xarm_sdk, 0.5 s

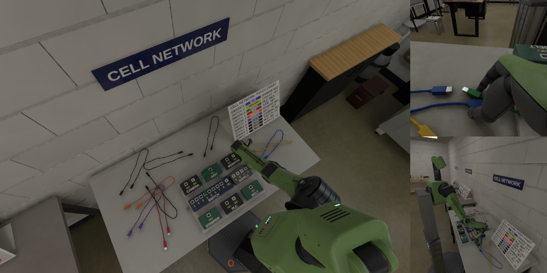R 275 -398 865, -22 -49 -84, -91 41 0, 17, tips 15 24 124, 15 68 125, 6 43 74, -10 40 66. Base. Camera 292 145 2116, 26 -33 -91, -75 -66 2
arm.set_servo_cartesian([274.6, -397.6, 864.7, -180.0, -32.5, -114.4])
arm.set_gripper_position(151)
arm.move_thumb(15.0, 23.7, 124.2)
arm.move_index(14.8, 68.5, 125.5)
arm.move_middle(5.8, 43.0, 74.0)
arm.move_ring(-10.1, 40.3, 65.9)
base.move(0.0, 0.0, 0.0)

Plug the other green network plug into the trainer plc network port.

arm.set_servo_cartesian([285.8, -405.0, 890.6, -186.7, -32.1, -112.1])
arm.set_gripper_position(143)
arm.move_thumb(14.6, 25.0, 123.8)
arm.move_index(15.3, 68.8, 125.4)
arm.move_middle(6.2, 43.1, 73.9)
arm.move_ring(-10.1, 40.3, 65.3)
